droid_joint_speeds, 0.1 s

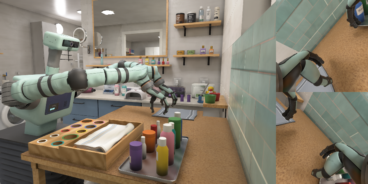R joints 118 22 -82 54 -133 87 -141, 686 39 93, 0 1 -100, 100 -6 0, 46, tips 13 10 104, 18 69 105, 3 69 105. L joints 121 63 -102 79 107 -60 58, 696 213 94, 0 1 -100, -100 7 0, 46, tips 12 -10 105, 18 -68 105, 4 -69 105. Torso joints 144. Base. Camera 886 -830 307, -33 93 -14, 94 33 0

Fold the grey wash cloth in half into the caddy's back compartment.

[-0.01, 0.08, 0.01, 0.12, -0.01, 0.00, 0.04, 0.43, 0.000, 0.000, 0.000, 0.000, 0.000, 0.000, 0.000, 0.000, 0.000, 0.03, -0.02, -0.01, 0.03, -0.02, -0.03, 0.06, 0.43, 0.000, 0.000, 0.000, 0.000, 0.000, 0.000, 0.000, 0.000, 0.000, 0.000, 0.001, 0.224, 0.00]
